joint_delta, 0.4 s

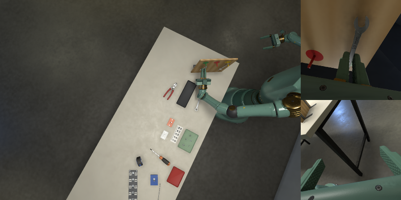R joints -14 39 3 76 137 -65 106, 357 -368 11, 59 69 -42, 67 -71 -23, 110. L joints 47 44 -88 51 26 86 -2, 557 307 183, 69 -62 37, 66 75 2, 8. Torso joints 453. Base. Camera 537 925 1434, 11 -11 -99, -69 -72 1

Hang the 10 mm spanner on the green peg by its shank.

L512510494527518446519492 B500500500
